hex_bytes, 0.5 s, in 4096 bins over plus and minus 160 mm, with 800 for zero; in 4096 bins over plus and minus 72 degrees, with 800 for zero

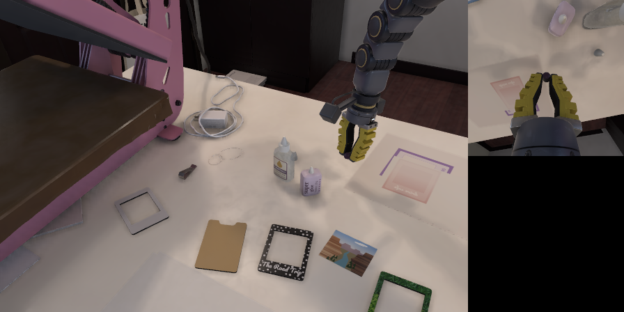R 184 470 580, -13 99 -10, -56 1 83, 6. Camera 536, -4 63 78, 100 7 0

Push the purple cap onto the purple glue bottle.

8E980E7647D7A3F872FFF
